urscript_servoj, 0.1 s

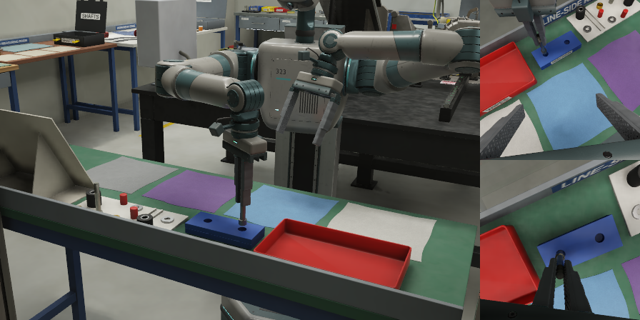R joints 94 9 -90 69 -86 92 -80, 699 0 111, 0 0 -100, -64 -77 0, 13. L joints 114 39 -91 138 -92 76 -111, 483 87 226, 38 -24 -89, -53 -85 0, 128. Torso joints 627. Base. Camera 1837 370 645, -89 -30 -34, -32 95 1
servoj([1.6491, 0.1591, -1.5662, 1.2041, -1.5094, 1.6131, -1.4001]) # right
rq_move(229) # right
servoj([1.9940, 0.6889, -1.5799, 2.4012, -1.6009, 1.3211, -1.9305]) # left
rq_move(0) # left
set_torso([0.627])
set_base([0.000, 0.000, 0.0000])

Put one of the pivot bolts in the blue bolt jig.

servoj([1.6464, 0.1589, -1.5674, 1.2050, -1.5112, 1.6107, -1.3993]) # right
rq_move(239) # right
